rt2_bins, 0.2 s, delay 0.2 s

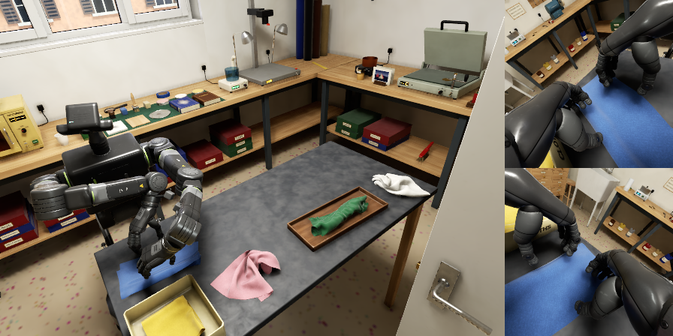R 468 17 64, 23 2 -97, 29 -96 5, 56, tips 15 11 124, 21 82 125, 4 82 125, -13 83 122, -28 85 109. L 563 15 62, -24 4 -97, 38 92 -5, 56, tips 15 -11 124, 21 -82 125, 4 -83 125, -13 -83 122, -27 -85 109. Base. Camera 1298 -51 823, -72 44 -54, 56 83 -8

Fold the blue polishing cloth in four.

0 128 124 128 128 128 130 107 128 128 128 128 128 128 128 128 128 128 128 128 128 128 128 128 125 128 128 128 131 107 128 128 128 128 128 128 128 128 128 128 128 128 128 128 128 128 138 125
